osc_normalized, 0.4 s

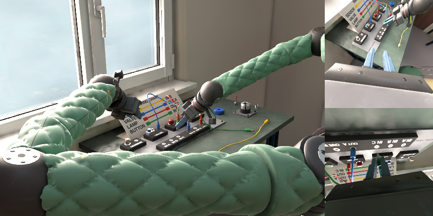R 806 -3 82, 58 28 -77, -44 90 0, 12. L 694 282 235, 36 -68 -64, -89 -47 0, 24. Camera -236 844 666, 76 -55 -35, -59 -80 -2

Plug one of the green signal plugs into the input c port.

[-0.004, -0.001, -0.125, 0.000, 0.000, 0.000, 0.99, 0.000, 0.000, 0.000, 0.000, 0.000, 0.000, 0.56]
